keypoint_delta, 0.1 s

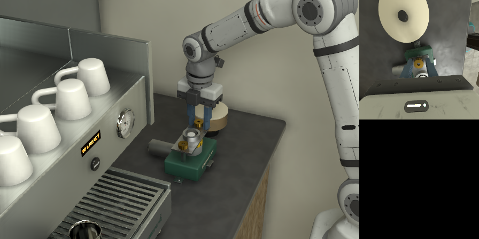R 49 765 1175, 0 100 0, 86 0 -51, 34. Base. Camera 864, 0 54 84, 100 0 0

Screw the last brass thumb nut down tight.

R500499501492501471507500525 B500500500
